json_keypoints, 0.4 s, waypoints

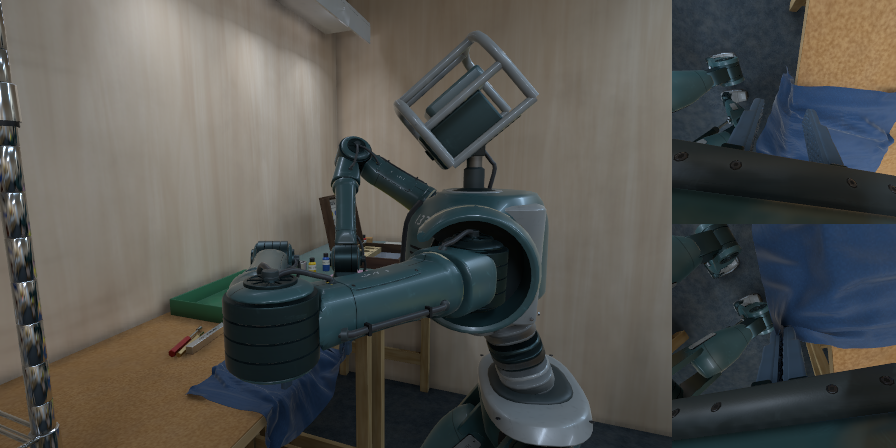R 291 -44 22, 2 0 -100, 98 -17 2, 2. L 366 191 74, 4 -1 -100, 95 -30 4, 44. Base. Camera 101 801 434, 24 -96 -14, -97 -24 -2
{"right": {"points": [289.2, -44.5, 142.2, 280.3, -42.5, 22.1, 302.0, -46.3, 22.4]}, "left": {"points": [361.7, 192.6, 193.7, 396.7, 181.6, 75.0, 335.7, 201.0, 72.5]}, "base": [0.0, 0.0, 0.000]}

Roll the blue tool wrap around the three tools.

{"right": {"points": [289.7, -44.7, 142.1, 280.0, -42.5, 21.9, 302.9, -46.5, 22.3]}, "left": {"points": [448.1, 118.2, 208.3, 475.4, 95.8, 88.8, 423.7, 138.7, 87.8]}, "base": [-0.1, 0.1, 0.000]}
